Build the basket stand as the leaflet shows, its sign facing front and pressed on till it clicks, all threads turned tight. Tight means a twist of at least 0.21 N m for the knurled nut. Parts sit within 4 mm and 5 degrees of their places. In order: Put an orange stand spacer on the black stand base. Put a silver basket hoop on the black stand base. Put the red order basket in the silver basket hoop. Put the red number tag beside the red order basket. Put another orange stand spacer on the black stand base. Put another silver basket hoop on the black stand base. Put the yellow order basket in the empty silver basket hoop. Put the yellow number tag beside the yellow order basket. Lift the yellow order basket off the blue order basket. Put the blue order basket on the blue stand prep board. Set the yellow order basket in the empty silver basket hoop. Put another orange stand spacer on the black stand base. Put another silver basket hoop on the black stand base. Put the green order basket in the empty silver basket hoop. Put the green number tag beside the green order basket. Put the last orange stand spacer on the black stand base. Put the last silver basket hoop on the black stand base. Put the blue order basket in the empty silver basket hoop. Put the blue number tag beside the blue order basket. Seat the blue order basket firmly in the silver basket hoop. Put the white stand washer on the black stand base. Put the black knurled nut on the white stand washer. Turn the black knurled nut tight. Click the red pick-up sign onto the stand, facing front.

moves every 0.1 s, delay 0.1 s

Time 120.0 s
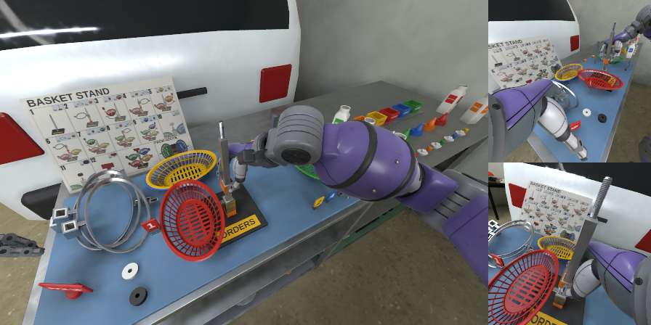C544 R486586319469594487454498589022t515528624i524565625m507565625r490542556e583564288 L404580264549587492484500401096t515512623i521394624m504394625r487393622e381511177 E489544

R500518500
R501510501
R500504500
R500501500
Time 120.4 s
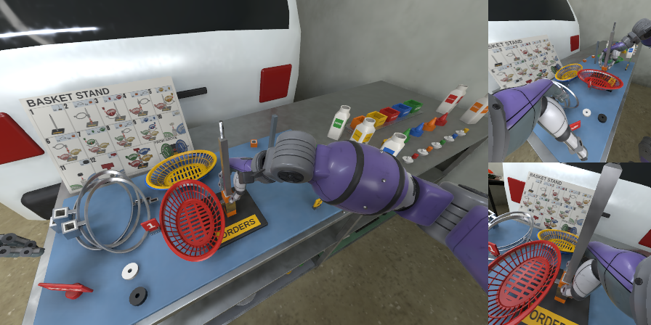C544 R486594319469594487454498589022t515528624i524565625m507565625r490542556e584566286 L404580264549587492484500401096t515512623i521394624m504394625r487393622e381511177 E489544

hold
hold
Rt501510497i499495499m500494498
Rt499500500i500499500m500499500
Rt500499500i500501500m500501500
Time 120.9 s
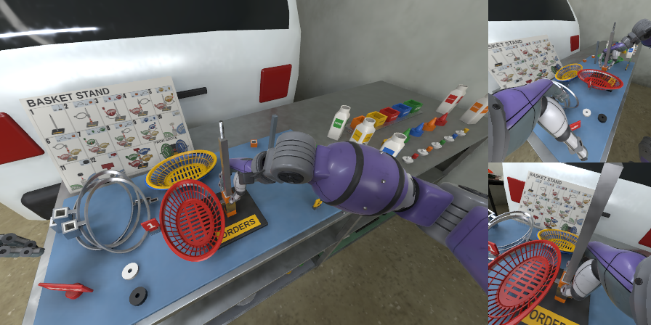C544 R486594319469594487454498589022t515528624i524565625m507565625r490542556e584567286 L404580264549587492484500401096t515512623i521394624m504394625r487393622e381511177 E489544

Rt500499500i500502500m500502500
Rt500499500i500503500m500502500
Rt500498500i500503500m500503500
Rt500494500i500505500m500506500r500499504
Rt500495500i500503500r500498506
Rt500497500r500498506
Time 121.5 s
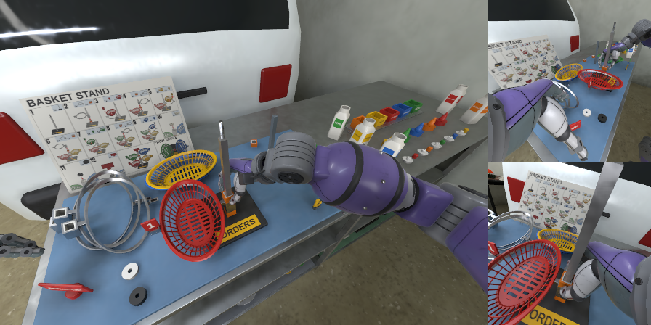C544 R486595319469594487454498589030t515524625i524570625m507569626r490542557e584567286 L404580264549587492484500401096t515512623i521394624m504394625r487393622e381511177 E489544

Ri500501500r500499506
hold
Rr500500503
hold
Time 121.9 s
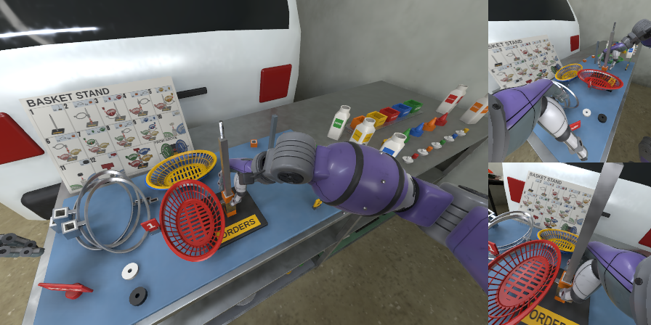C544 R486595319469594487454498589036t515521625i524572625m507573626r490540564e584567286 L404580264549587492484500401096t515512623i521394624m504394625r487393622e381511177 E489544

Rr500500501
hold
R502496501t500499500i499501500
R505490502
R508482504
R511473507499499499500
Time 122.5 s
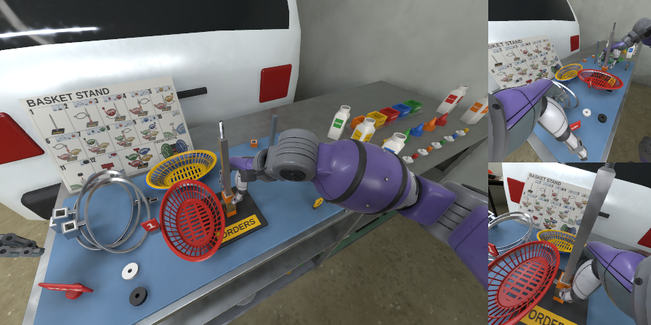C544 R487593320469594487454498589037t515521625i523573625m507573626r490540566e585565286 L404580264549587492484500401096t515512623i521394624m504394625r487393622e381511177 E489544

R511465510498499499500
R508459513496499499500
R505454516494499498500
R502451517493499497500
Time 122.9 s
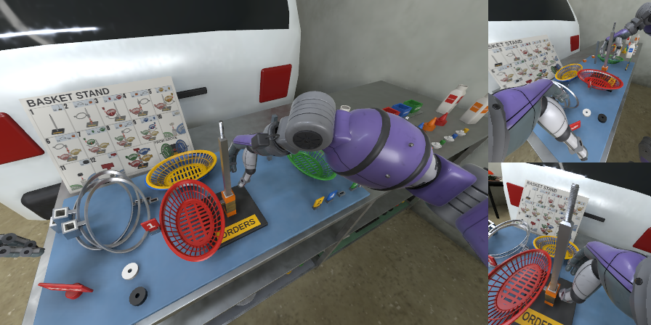C544 R491578324470594484453501588038t515520625i523573625m507573626r490540566e586558289 L404580264549587492484500401096t515512623i521394624m504394625r487393622e381511177 E489544

R501451517493499497500
R500449517493498497500
R498453515494499498500e480469517
R494458512496499499500
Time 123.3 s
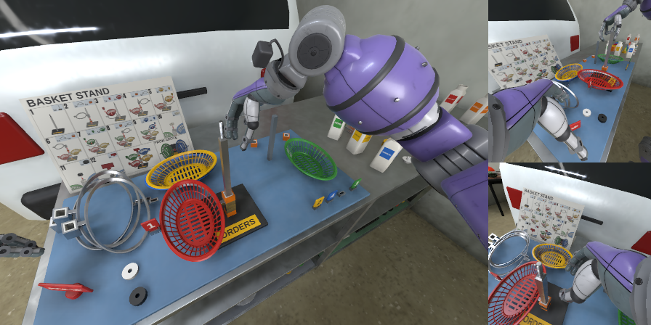C544 R492556331475593473452512587038t515520625i523573625m507573626r490540566e577546299 L404580264549587492484500401096t515512623i521394624m504394625r487393622e381511177 E489544

R489463507498500499500
R483472502500501500500
R476478497503501502500
R470485492505502504500
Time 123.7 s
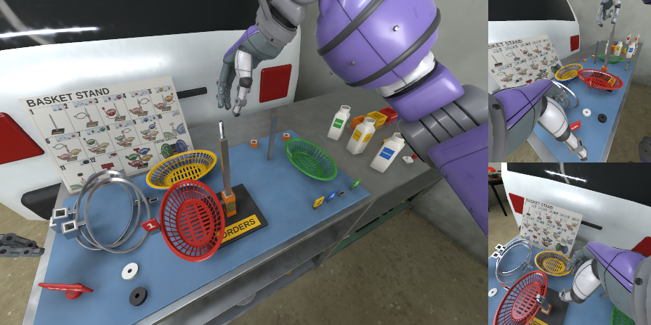C544 R488540334476592469452516586038t515520625i523573625m507573626r490540566e568535304 L404580264549587492484500401096t515512623i521394624m504394625r487393622e381511177 E489544

R464492487508502505500
R459500482511503506500
R455504479512504507500
R454507477512503507500
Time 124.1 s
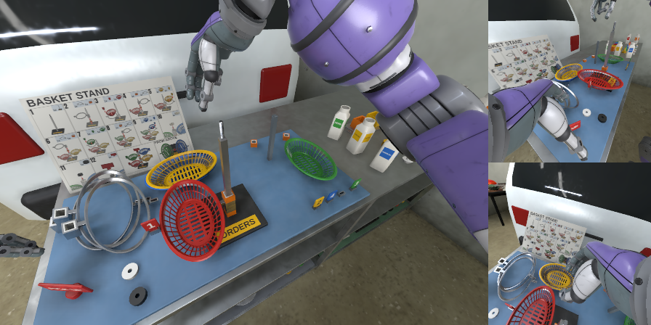C544 R472536329469593481454503589038t515520625i523573625m507573626r490540566e560534306 L404580264549587492484500401096t515512623i521394624m504394625r487393622e381511177 E489544

R454508476513503507500e473504503
R453508476513504507500
R454509477512503507500
R453512477511502508500
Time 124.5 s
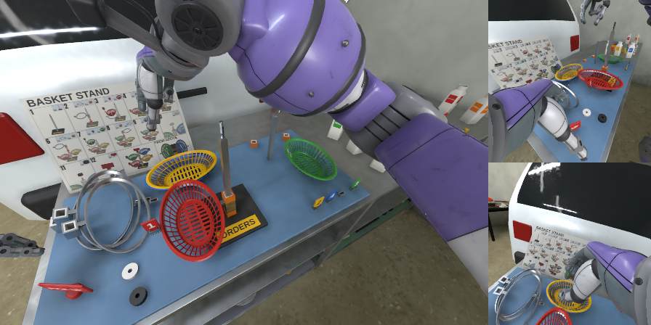C544 R451539320459591501460481590038t515520625i523573625m507573626r490540566e547536308 L404580264549587492484500401096t515512623i521394624m504394625r487393622e381511177 E489544

R456515480509501508500
R459520481507500508500e469516494
R461525483505498508500e475518493
R464529485503496508500
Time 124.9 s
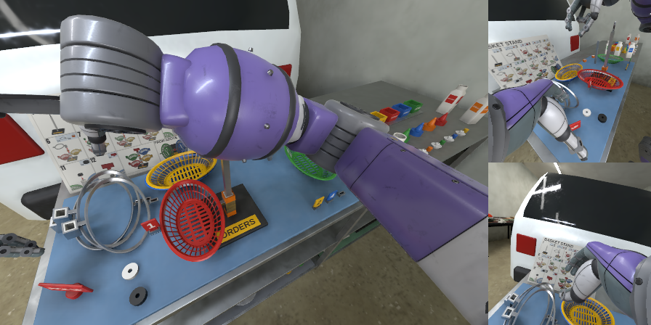C544 R431546311449585514464465587038t515520625i523573625m507573626r490540566e532542306 L404580264549587492484500401096t515512623i521394624m504394625r487393622e381511177 E489544

R465533487501495508500
R468537489498494508500
R470541490497492508500e493530488
R471543491496491508500e495528487
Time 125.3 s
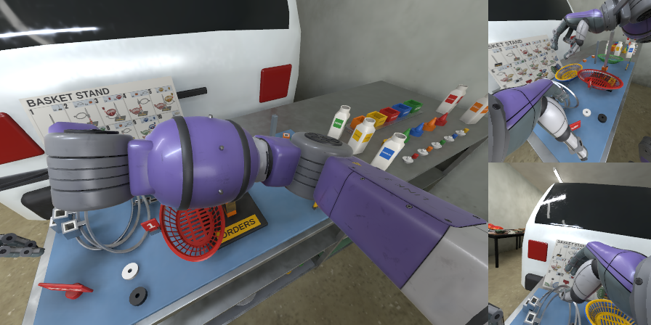C544 R415560305439578511463459583038t515520625i523573625m507573626r490540566e524554302 L404580264549587492484500401096t515512623i521394624m504394625r487393622e381511177 E489544

R471544492496491508500e493527486
R471544492495491508500e491519488
R475542494496493506500e491516488
R482539497498495504500e492518486
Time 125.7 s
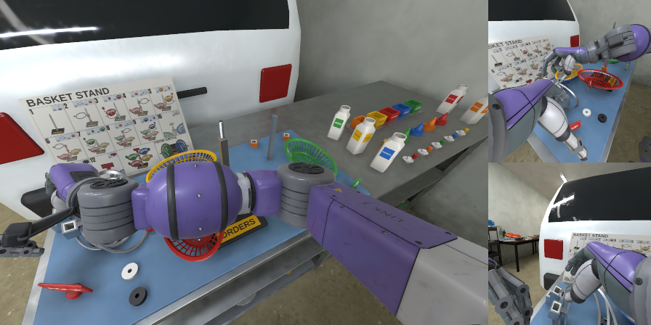C544 R402578301430571497456460580038t515520625i523573625m507573626r490540566e520564296 L404580264549587492484500401096t515512623i521394624m504394625r487393622e381511177 E489544

R490529500499498502500e495516488
R497514501
hold
R501500501
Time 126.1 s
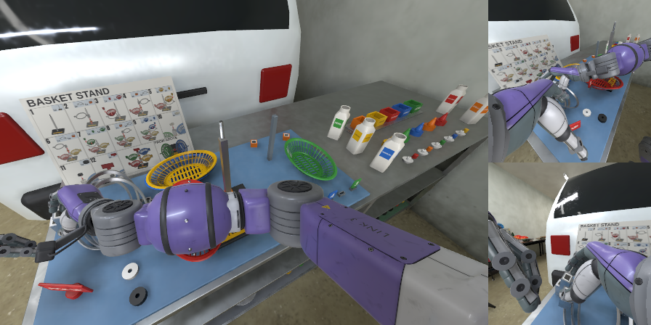C544 R396590299427568493454460579038t515520625i523573625m507573626r490540566e517570292 L404580264549587492484500401096t515512623i521394624m504394625r487393622e381511177 E489544

hold
hold
R499505501t500501500m499499500
R499510501499500499500t500502500i500499500
R498515501499501499500
